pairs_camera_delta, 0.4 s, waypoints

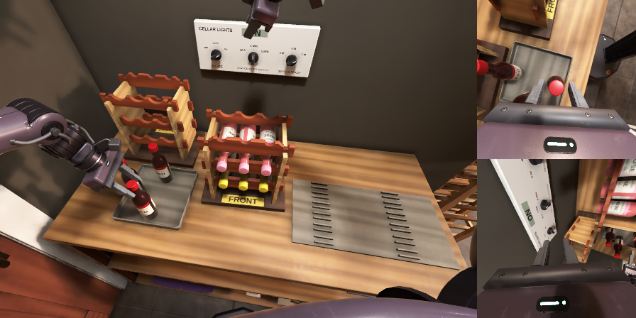R 28 -320 533, -29 6 95, -15 98 -10, 26. L -307 78 640, 41 57 71, 2 77 -64, 48. Base. Head -12 50. Camera 728, 0 -64 -77

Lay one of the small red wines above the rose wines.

R: position x=-1 y=+0 z=+2 | L: position x=+0 y=-1 z=+1 rotation rx=+0.2 ry=-0.1 rz=+0.0 grip=-37 | base forward=+0 left=+0 turn_left=+0.0 | head pan=+0.1 tilt=+0.0
